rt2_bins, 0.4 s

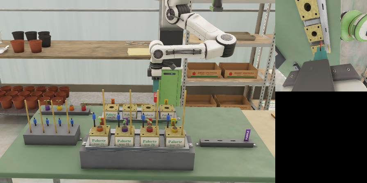R 605 -119 166, 0 1 -100, -100 -2 0, 2. Base. Camera 1905 -155 738, -91 -4 -41, -5 100 0

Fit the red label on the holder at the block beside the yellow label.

0 105 96 97 128 128 128 255 128 128 128
